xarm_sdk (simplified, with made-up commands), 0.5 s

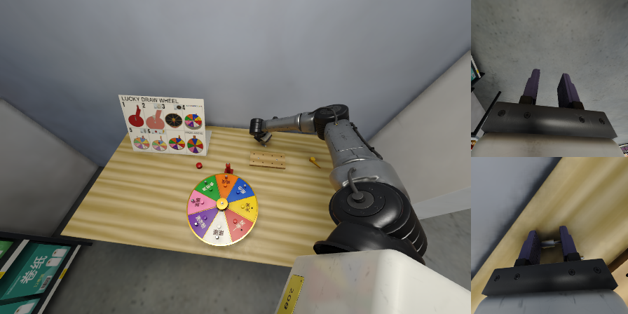R 397 -667 21, -13 -53 -84, -97 23 0, 35. L 360 330 187, 0 0 -100, -86 -51 0, 34. Base. Head -56 57. Camera 199 -58 736, 31 -46 -83, -83 -56 0
right.set_servo_cartesian([397.3, -666.6, 21.3, 179.8, -33.0, -103.1])
right.set_gripper_position(321)
left.set_servo_cartesian([360.2, 330.1, 187.3, -179.8, 0.1, -59.6])
left.set_gripper_position(306)
base.move(0.0, 0.0, 0.0)
head.move(-56.0, 56.6)

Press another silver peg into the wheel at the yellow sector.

right.set_servo_cartesian([402.8, -657.6, 43.3, 179.8, -33.0, -103.1])
right.set_gripper_position(285)
